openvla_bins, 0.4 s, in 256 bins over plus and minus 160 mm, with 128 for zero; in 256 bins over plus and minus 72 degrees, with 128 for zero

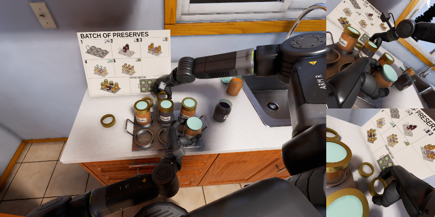R 0 -59 723, 0 65 76, -68 -56 47, 54, tips 15 11 125, 24 81 126, 6 81 125, -10 40 62, -21 40 56. L 109 79 581, 80 -23 55, 55 64 -53, 59, tips 15 -10 124, 24 -84 125, 6 -84 125, -10 -42 56, -22 -42 51. Base. Head -20 50. Camera 565, 0 -64 -76

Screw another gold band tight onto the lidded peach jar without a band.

137 108 81 128 111 108 105 128 128 128 128 128 128 128 128 128 128 128 126 128 128 126 128 128 128 128 128 128 119 128 128 128 128 128 128 128 128 128 128 128 128 128 128 128 128 128 128 128 128
